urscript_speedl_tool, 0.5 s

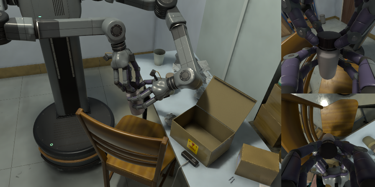R -23 732 908, 26 95 -16, 40 4 92, 32, tips 23 -25 175, 22 26 175, -22 25 175, -22 -25 175. L -1 793 898, -83 54 12, 20 10 97, 56, tips 22 38 175, 22 -38 175, -22 -38 176, -22 39 175. Camera 957, 2 65 76, 100 -3 0

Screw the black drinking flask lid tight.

speedl(in_tool([-0.001, 0.000, 0.001, -0.01, 0.00, 1.96]), a=5) # right
rq_move(226) # right
set_thumb([0.000, 0.000, 0.000]) # right
set_index([0.000, 0.000, 0.000]) # right
set_middle([0.000, 0.000, 0.000]) # right
set_ring([0.000, 0.000, 0.000]) # right
speedl(in_tool([0.000, 0.000, 0.000, 0.00, 0.00, 0.00]), a=5) # left
rq_move(185) # left
set_thumb([0.000, 0.000, 0.000]) # left
set_index([0.000, 0.000, 0.000]) # left
set_middle([0.000, 0.000, 0.000]) # left
set_ring([0.000, 0.000, 0.000]) # left
